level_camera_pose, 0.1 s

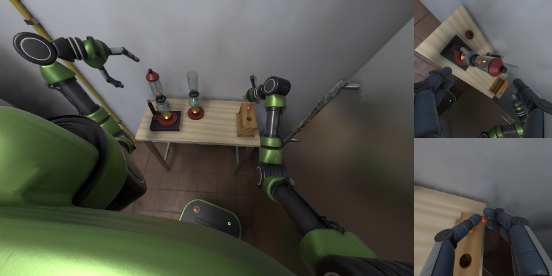R 257 525 607, 23 63 74, 91 -41 7, 6, tips 0 -12 146, 12 9 147, -12 13 147. L -328 341 527, 37 83 42, 67 -55 49, 108, tips 0 63 145, 12 -62 147, -12 -61 147. Camera 751, 0 85 52, 100 0 0
R564631402523563574591459507006t500500500i500500500m500500500 L418585382537583542567445549108t500500500i500500500m500500500

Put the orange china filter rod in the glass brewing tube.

R564631402523563574591459507004t500501499i500497500m500498499
